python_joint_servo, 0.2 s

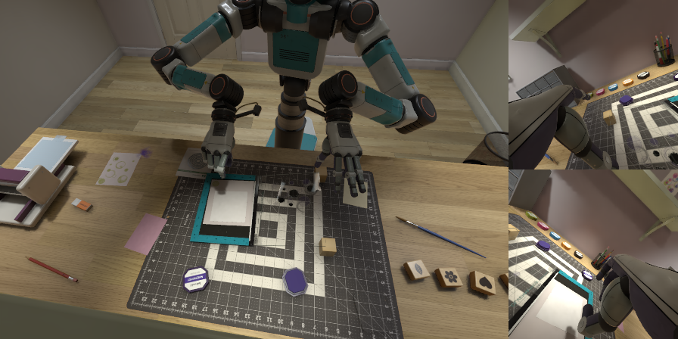R joints 78 37 -72 110 25 -67 64, 647 -42 881, 38 10 -92, 90 19 39, 27, tips 15 16 107, 16 80 106, 6 36 87, -8 32 79, -18 32 70. L joints 54 45 -40 127 13 -98 76, 588 218 904, 42 -2 -91, -80 -47 -36, 93, tips 16 15 121, 22 -113 115, 4 -149 98, -17 -142 92, -25 -53 106. Torso joints 266. Camera 971 176 1403, -55 -23 -80, -34 94 -3
right.servo_j([1.367, 0.639, -1.257, 1.915, 0.431, -1.177, 1.111])
right.gripper.move(0.027)
right.move_thumb(0.015, 0.016, 0.107)
right.move_index(0.016, 0.080, 0.106)
right.move_middle(0.006, 0.036, 0.087)
right.move_ring(-0.008, 0.032, 0.079)
right.move_little(-0.018, 0.032, 0.070)
left.servo_j([0.940, 0.788, -0.702, 2.214, 0.221, -1.702, 1.327])
left.gripper.move(0.093)
left.move_thumb(0.016, 0.015, 0.121)
left.move_index(0.022, -0.113, 0.115)
left.move_middle(0.004, -0.149, 0.098)
left.move_ring(-0.017, -0.142, 0.092)
left.move_little(-0.025, -0.053, 0.106)
torso.move(0.266)

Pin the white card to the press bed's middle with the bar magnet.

right.servo_j([1.368, 0.641, -1.256, 1.912, 0.434, -1.176, 1.109])
right.move_ring(-0.008, 0.032, 0.078)
right.move_little(-0.018, 0.033, 0.071)
left.servo_j([0.940, 0.787, -0.703, 2.214, 0.221, -1.700, 1.327])
left.move_thumb(0.016, 0.014, 0.121)
left.move_index(0.022, -0.114, 0.115)
left.move_middle(0.004, -0.149, 0.099)
